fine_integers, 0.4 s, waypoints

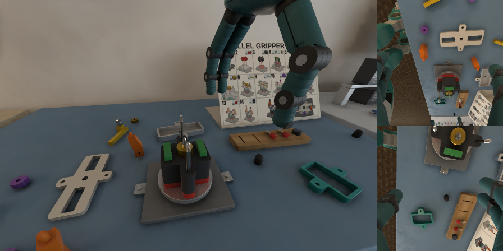R 360 -114 194, 1 1 -100, 97 25 1, 101, tips 0 -60 146, 12 59 147, -12 59 147. L 344 254 225, 0 -30 -95, 100 -7 3, 126, tips 0 75 145, 12 -74 147, -12 -74 147. Base. Head -9 30. Camera 197 -15 250, 85 -14 -51, -16 -99 0
36005,-11427,19359,19182,24865,215,10138,0,-5974,14588,1152,5885,14723,-1152,5863,14703,34423,25357,22452,21233,19703,-3021,12610,0,7514,14544,1151,-7406,14654,-1151,-7406,14654,0,0,0,-1623,5320

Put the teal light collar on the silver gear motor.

33977,-27358,17226,19149,24837,60,10343,0,-6089,14576,1151,6023,14710,-1152,6016,14682,34413,25358,22456,21242,19711,-3009,12610,0,7515,14544,1152,-7406,14654,-1151,-7406,14654,6,13,1,-1600,5317
